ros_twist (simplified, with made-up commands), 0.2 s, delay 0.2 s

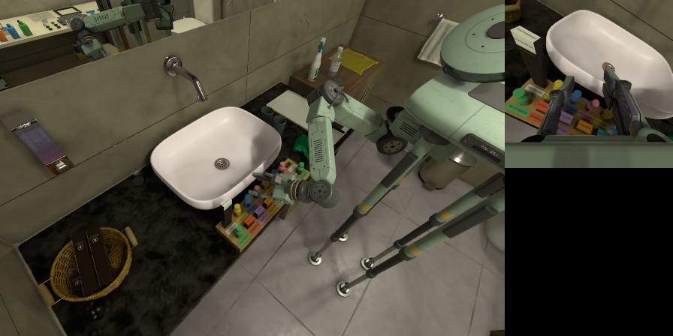R 365 583 195, 80 32 -51, 53 -78 33, 49. Base. Camera 38 905 864, 46 -42 -78, -60 -80 7

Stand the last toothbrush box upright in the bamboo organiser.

twist: {linear: {x: 0.103, y: -0.162, z: -0.008}, angular: {x: -0.51, y: 0.00, z: 0.49}}
gripper: {position: 0.049}
cmd_vel: {linear: {x: 0.000, y: 0.000}, angular: {z: 0.00}}
